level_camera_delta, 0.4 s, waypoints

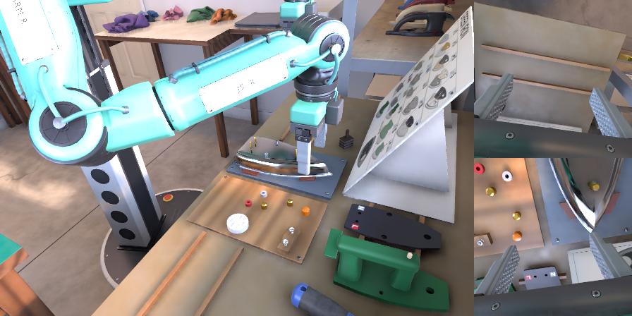R 105 354 485, -1 100 0, 49 1 87, 83. L 128 267 827, -1 100 0, 48 0 88, 91. Base. Camera 1254, -6 58 81, 99 11 0

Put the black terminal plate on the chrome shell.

R595507382500498500500 B500500500
